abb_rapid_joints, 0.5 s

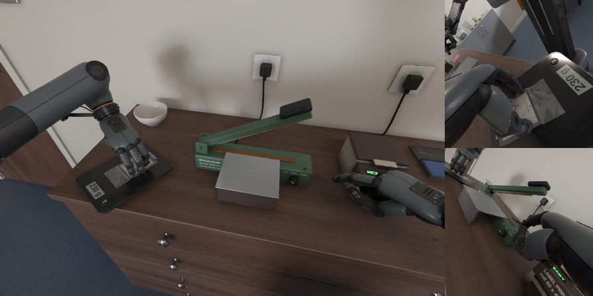R joints -36 91 18 127 -51 18 129, 448 -205 937, 31 30 -90, 67 61 43, 0, tips 35 77 94, 29 110 121, 6 40 65, -13 37 59. L joints 37 75 -27 91 119 -104 -93, 485 366 888, -1 0 -100, 49 87 -1, 50, tips 16 -14 124, 26 -79 125, 6 -83 124, -15 -76 121. Torso joints 562. Camera 132 18 1324, 73 16 -67, 22 -98 0
T_ROB_R: MoveAbsJ [-36.0,90.8,17.6,127.5,-51.5,18.3,129.3], vmax, fine, tool0;
T_ROB_R: g_MoveTo 0.0;
T_ROB_R: Set_thumb [35.3,77.0,94.2];
T_ROB_R: Set_index [29.5,109.6,120.6];
T_ROB_R: Set_middle [5.6,40.0,64.9];
T_ROB_R: Set_ring [-13.0,37.4,59.3];
T_ROB_L: MoveAbsJ [37.3,75.2,-26.8,90.7,119.3,-104.3,-92.9], vmax, fine, tool0;
T_ROB_L: g_MoveTo 50.4;
T_ROB_L: Set_thumb [15.9,-13.9,123.6];
T_ROB_L: Set_index [26.5,-78.9,124.8];
T_ROB_L: Set_middle [5.6,-82.8,124.4];
T_ROB_L: Set_ring [-15.2,-76.3,121.1];
Set_torso [562.3];

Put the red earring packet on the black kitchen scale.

T_ROB_R: Set_thumb [35.4,76.9,94.5];
T_ROB_R: Set_index [29.2,109.7,120.6];
T_ROB_R: Set_middle [5.6,40.0,64.8];
T_ROB_R: Set_ring [-12.9,37.4,59.2];
T_ROB_L: MoveAbsJ [39.6,76.4,-25.0,90.9,121.7,-107.1,-90.4], vmax, fine, tool0;
T_ROB_L: g_MoveTo 80.7;
T_ROB_L: Set_thumb [16.9,1.9,123.6];
T_ROB_L: Set_index [27.6,-95.1,124.9];
T_ROB_L: Set_middle [5.6,-95.2,124.4];
T_ROB_L: Set_ring [-17.1,-94.9,121.1];
